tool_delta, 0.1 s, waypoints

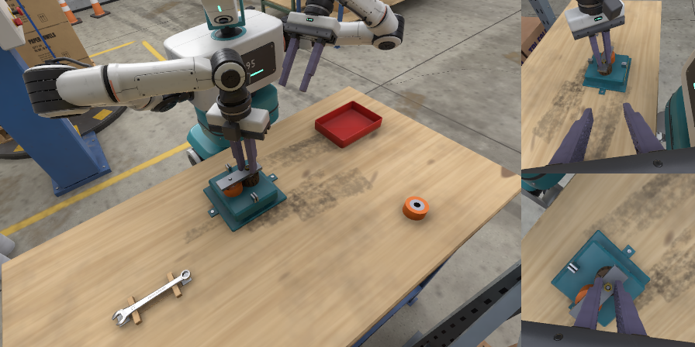R -86 510 495, 0 100 1, 93 0 -36, 21. L 46 401 676, -39 76 -53, -81 0 59, 52. Camera 1488, -7 74 67, 99 10 0

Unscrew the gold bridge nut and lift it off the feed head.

R500500500500500534479 L499500500500500500500
